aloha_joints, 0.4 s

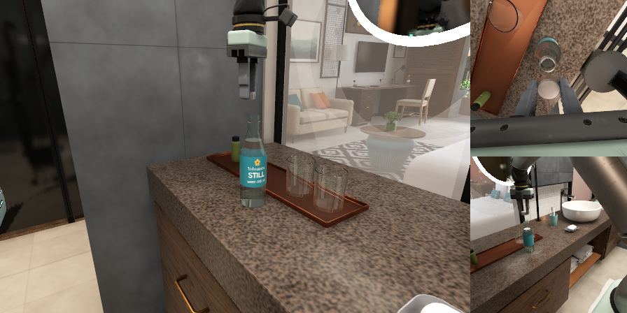R joints -13 36 -26 74 16 74 -137, 636 -33 271, 0 0 -100, -84 -55 0, 30. Torso joints 521. Camera 286 -545 318, 50 81 -30, 85 -53 -1
[-0.226, 0.630, -0.462, 1.284, 0.280, 1.296, -2.388, 0.27, 0.521]

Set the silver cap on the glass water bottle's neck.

[-0.214, 0.633, -0.457, 1.288, 0.283, 1.280, -2.409, 0.00, 0.521]
